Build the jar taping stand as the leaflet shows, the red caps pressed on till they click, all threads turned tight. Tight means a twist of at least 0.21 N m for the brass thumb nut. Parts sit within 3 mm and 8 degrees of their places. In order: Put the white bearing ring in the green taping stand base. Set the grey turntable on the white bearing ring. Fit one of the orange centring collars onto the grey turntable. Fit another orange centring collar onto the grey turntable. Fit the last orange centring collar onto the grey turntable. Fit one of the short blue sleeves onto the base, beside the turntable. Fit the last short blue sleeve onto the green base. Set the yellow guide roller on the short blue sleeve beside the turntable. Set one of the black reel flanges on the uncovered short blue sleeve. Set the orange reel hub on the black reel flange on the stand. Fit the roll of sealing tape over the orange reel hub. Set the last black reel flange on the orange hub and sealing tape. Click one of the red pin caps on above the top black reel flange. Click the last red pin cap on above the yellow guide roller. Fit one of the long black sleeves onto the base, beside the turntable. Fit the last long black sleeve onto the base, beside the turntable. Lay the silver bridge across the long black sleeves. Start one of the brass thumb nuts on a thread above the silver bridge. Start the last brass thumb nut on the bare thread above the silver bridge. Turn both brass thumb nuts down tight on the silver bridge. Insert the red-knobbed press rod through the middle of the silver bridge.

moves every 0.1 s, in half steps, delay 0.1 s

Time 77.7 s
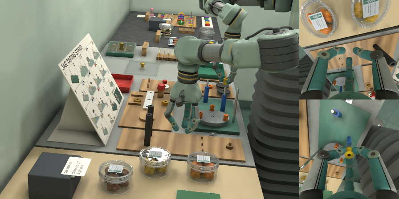C523 R582636644500600500596500473018t500483646i515508646m486509646e570571712 L536645552500600500402500479024t500520646i517490646m483490646e584568504

R502518501
R502512501
R504508501
hold
R501500502
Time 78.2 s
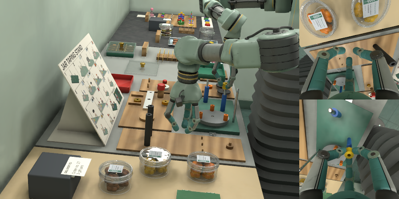C523 R582640644500600501596500473018t500483646i514509646m485509646e570574712 L536644552500600500402500479024t500520646i517490646m483490646e584568504

hold
hold
R504512501
R504522501
R504530501
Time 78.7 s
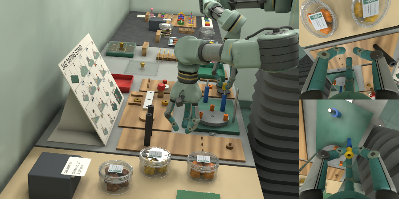C523 R582642644500600500596500473018t500483646i514509646m485509646e570575712 L536644552500600500402500479024t500520646i517490646m483490646e584568504

R501526502
R501520502
R501512502t500507497i491495496m511494495
R502506501499502502500t500502499i497498499m504498498
Rt500499500i501500500m499500500
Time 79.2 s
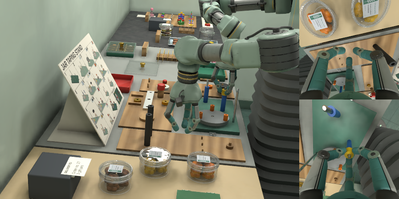C523 R582647644500600500596500473018t500483646i514509646m485509647e571579712 L536644552500600500402500479024t500520646i517490646m483490646e584568504

R504500501500502500500t500498500i502501500m498501500
R501498502t500500499i500500499m499500500
R501482504t500499500i500501500m499500500
R500462508t500494500i505503500m494503500
R494436521t500483500i514509500m485508499
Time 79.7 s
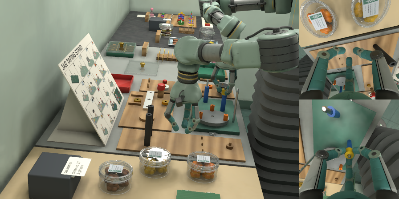C523 R582646644500600500596500472022t500481646i516510646m483510647e571579712 L536645552500600500402500479024t500520646i517490646m483490646e584568504

R485422541t500479500i519511500m482511499
R478432575500498500500m486508500
R475456601498496499500i508504500
R482492618
R493518623500496500500
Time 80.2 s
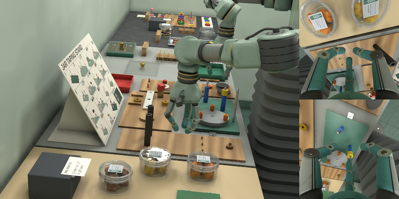C523 R578633657500600500596500473065t500459646i535520646m465520646e575568725 L536645552500600500402500479024t500520646i517490646m483490646e584568504

R513542620502496501500
R528556611502496501500
R545566601500496500500
R552572591500496500500
R557574580
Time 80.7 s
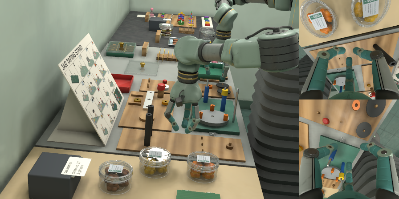C523 R582644682500600500597500476065t500459646i535520646m464520646e595571748 L536644553500600500402500479024t500520646i517490646m483490646e584568504

R555574565e571528544
R544564545500498500500
R530552527
R515530512
hold
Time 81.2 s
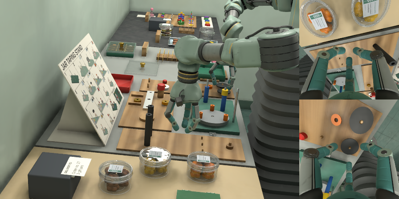C523 R591659694500600500598499478065t500459646i535520646m464520646e610577758 L536644553500600500402500479024t500520646i517490646m483490646e584568504

hold
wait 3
R501498498
hold
R501498498
hold
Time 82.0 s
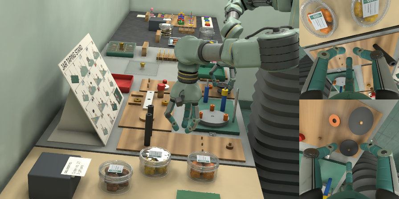C523 R592660694500600500598500478065t500459646i535520646m464520646e611578758 L536644553500600500402500479024t500520646i517490646m483490646e584568504

hold
R502508499
R502520499501500502500
R504526499
R504524501
R502518501
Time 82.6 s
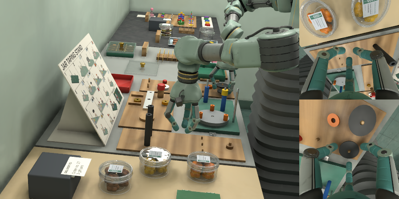C523 R592663694500600500598500478065t500459646i535520646m464520646e610580757 L536644553500600500402500479024t500520646i517490646m483490646e584568504

R502512501
hold
Rt500503500i497498500m503498500
Rt500511500i490494500m510494500
R500498500500502500500m510494500
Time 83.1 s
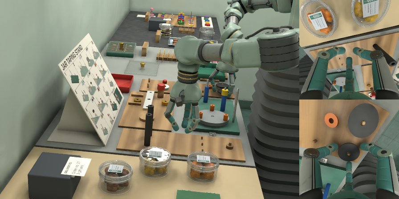C523 R592665694500600500597501478062t500461646i534519646m466520646e610582757 L536644553500600500402500479024t500520646i517490646m483490646e584568504

Rt500511500i490494500m510494500
R502496499t500501499i498499499m502499499
R502484499t500504498i492496497m507496497
R502466499t500509497i487493495m513492495
R499440496t500512497i485492495m514492495
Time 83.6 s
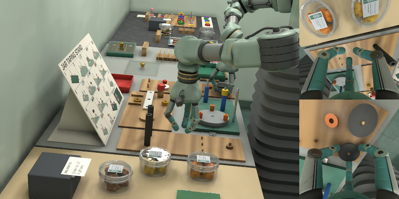C523 R592664694500600500597501477051t500466646i529516647m471516647e610581757 L536644553500600500402500479024t500520646i517490646m483490646e584568504

R494418490t500511497
R484404477e469448492
R473400464e452446479
R460412443e428450460
R447426429e416466442
